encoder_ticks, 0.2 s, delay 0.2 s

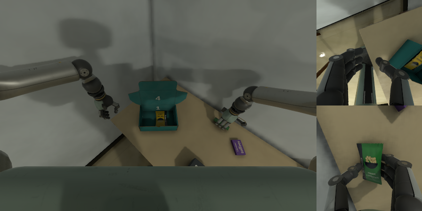R joints 77 57 -119 80 -50 2 -21, 471 -440 18, -3 4 -100, -71 70 5, 35, tips 0 -26 144, 23 26 146, 0 26 146, -23 27 146. L joints 82 52 -101 102 -74 -4 -107, 478 282 150, -6 -5 -100, 41 -91 2, 30, tips 0 25 145, 23 -23 147, 0 -23 146, -23 -23 147. Torso joints 824. Base. Head 0 57. Camera 125 0 777, 54 0 -84, 0 -100 0
2919,2698,693,2961,1485,2068,1811,35,0,-26,144,23,26,146,0,26,146,-23,27,146,2983,2643,900,3208,1205,2005,830,30,0,25,145,23,-23,147,0,-23,146,-23,-23,147,824,0,0,2048,2048,2696

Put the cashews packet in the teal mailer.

2922,2694,694,2942,1479,2084,1800,22,0,-18,142,23,20,146,0,20,145,-23,21,145,2984,2644,900,3209,1204,2005,830,30,0,25,145,23,-23,147,0,-24,146,-23,-23,147,823,0,0,2048,2048,2696
